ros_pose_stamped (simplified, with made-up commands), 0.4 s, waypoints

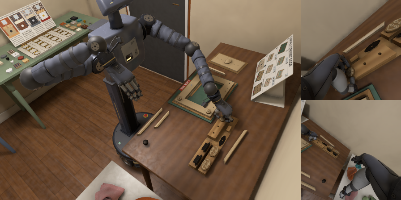R 401 -300 451, 0 0 -100, 100 0 0, 96, tips 15 -12 123, 21 106 124, 4 106 125, -13 107 122, -28 104 102. L 701 87 29, 0 0 -100, -100 0 0, 21, tips 16 -22 106, 17 -72 107, 6 -44 74, -10 -40 66, -22 -39 60. Base. Camera 919 -704 1052, -49 49 -72, 78 61 -11
right_pose: {position: {x: 0.4010, y: -0.3004, z: 0.4512}, orientation: {x: -0.707, y: -0.707, z: 0.000, w: 0.001}}
right_gripper: {position: 0.0960}
right_thumb: {thumb_x: 0.0150, thumb_y: -0.0121, thumb_z: 0.1231}
right_index: {index_x: 0.0211, index_y: 0.1057, index_z: 0.1242}
right_middle: {middle_x: 0.0040, middle_y: 0.1063, middle_z: 0.1253}
right_ring: {ring_x: -0.0125, ring_y: 0.1067, ring_z: 0.1216}
right_little: {little_x: -0.0281, little_y: 0.1044, little_z: 0.1022}
left_pose: {position: {x: 0.7010, y: 0.0868, z: 0.0288}, orientation: {x: -0.708, y: 0.707, z: 0.001, w: 0.002}}
left_gripper: {position: 0.0205}
left_thumb: {thumb_x: 0.0164, thumb_y: -0.0222, thumb_z: 0.1061}
left_index: {index_x: 0.0168, index_y: -0.0718, index_z: 0.1074}
left_middle: {middle_x: 0.0063, middle_y: -0.0436, middle_z: 0.0741}
left_ring: {ring_x: -0.0099, ring_y: -0.0404, ring_z: 0.0657}
left_little: {little_x: -0.0216, little_y: -0.0394, little_z: 0.0597}
base: {forward: 0.0000, left: 0.0000, turn_left: 0.000}

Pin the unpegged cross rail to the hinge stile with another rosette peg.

right_pose: {position: {x: 0.4008, y: -0.3004, z: 0.4513}, orientation: {x: -0.707, y: -0.707, z: 0.000, w: 0.000}}
right_thumb: {thumb_x: 0.0149, thumb_y: -0.0120, thumb_z: 0.1231}
left_pose: {position: {x: 0.7006, y: 0.0869, z: 0.0275}, orientation: {x: -0.708, y: 0.706, z: 0.000, w: 0.002}}
left_gripper: {position: 0.0141}
left_thumb: {thumb_x: 0.0174, thumb_y: -0.0272, thumb_z: 0.1061}
left_index: {index_x: 0.0168, index_y: -0.0677, index_z: 0.1072}
left_middle: {middle_x: 0.0064, middle_y: -0.0438, middle_z: 0.0738}
left_little: {little_x: -0.0214, little_y: -0.0392, little_z: 0.0592}
